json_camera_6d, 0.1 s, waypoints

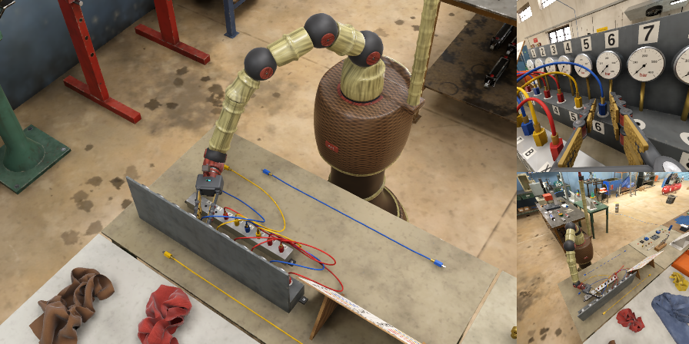R -191 168 2112, -12 82 -56, -99 -5 14, 28. Base. Camera 1792, -6 -65 -76
{"arm": {"position": [-0.191, 0.168, 2.112], "rotation": [-0.087, -0.565, -0.820, -0.990, -0.046, 0.136], "gripper": 0.028}, "base": [0.000, 0.000, 0.000]}

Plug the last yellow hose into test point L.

{"arm": {"position": [-0.191, 0.153, 2.118], "rotation": [-0.088, -0.566, -0.820, -0.990, -0.045, 0.137], "gripper": 0.028}, "base": [0.000, -0.001, 0.000]}
